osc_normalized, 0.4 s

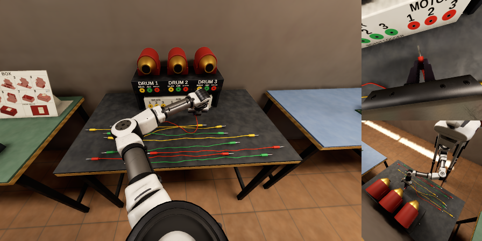R 869 -140 847, 48 -1 -88, -3 -100 0, 12. Base. Head -4 44. Camera 252 -5 1384, 72 -5 -69, -6 -100 0

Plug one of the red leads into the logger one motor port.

[0.090, -0.003, -0.010, -0.003, 0.001, 0.018, 0.99, 0.000, 0.000, 0.000, 0.000, 0.000]
